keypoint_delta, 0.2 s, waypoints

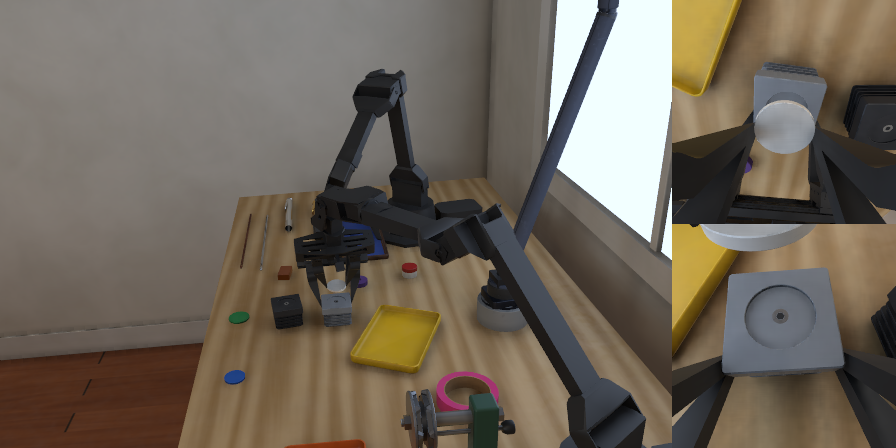R -43 659 1124, 4 79 -61, -100 1 -5, 59. L -38 588 1083, -3 95 31, -99 1 -12, 37. Camera 689, -3 40 92, 100 6 0

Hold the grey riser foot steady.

R500500500495500499504500499 L499501501504501501495501500
